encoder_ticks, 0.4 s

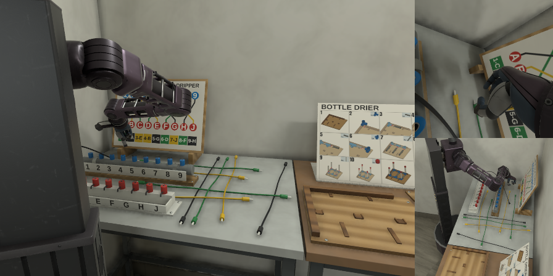R joints 57 46 -78 107 26 -75 56, 523 -180 87, 2 -25 -97, 100 10 0, 11, tips 14 23 90, 15 56 92, 5 36 62, -8 34 55, -18 33 50. Torso joints 711. Base. Camera -613 -220 420, 93 -26 -27, -27 -96 -1
2695,2576,1163,3265,2348,1199,2685,11,14,23,90,15,56,92,5,36,62,-8,34,55,-18,33,50,711,0,0,2048

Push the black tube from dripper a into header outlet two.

2660,2665,1180,3321,2341,1201,2721,11,14,23,90,15,56,92,5,36,62,-8,34,55,-18,33,50,711,0,0,2048
